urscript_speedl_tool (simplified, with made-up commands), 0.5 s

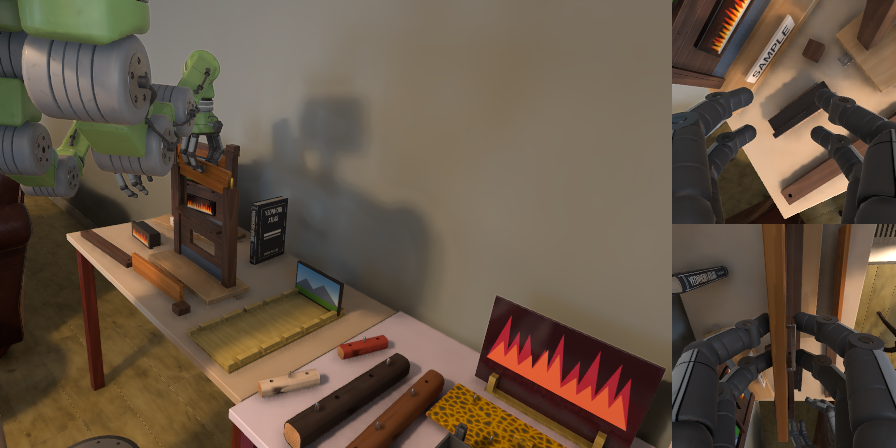R -335 304 1169, 2 100 1, -68 2 -73, 13, tips 18 -14 146, 18 15 146, -18 15 146, -18 -14 146. L -574 432 1329, 37 85 38, 16 35 -92, 51, tips 19 34 147, 18 -34 147, -18 -33 146, -18 34 147. Base. Camera 627, 4 35 94, 99 -11 0

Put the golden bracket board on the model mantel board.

right: speedl(in_tool([-0.001, 0.002, 0.136, 0.00, 0.00, 0.00]), a=5)
right: rq_move(255)
right: set_thumb([0.000, 0.000, 0.000])
right: set_index([0.000, 0.000, 0.000])
right: set_middle([0.000, 0.000, 0.000])
right: set_ring([0.000, 0.000, 0.000])
left: speedl(in_tool([0.000, 0.000, 0.000, 0.00, 0.00, 0.00]), a=5)
left: rq_move(151)
left: set_thumb([0.000, 0.000, 0.000])
left: set_index([0.000, 0.000, 0.000])
left: set_middle([0.000, 0.000, 0.000])
left: set_ring([0.000, 0.000, 0.000])
set_base([0.000, 0.000, 0.000])
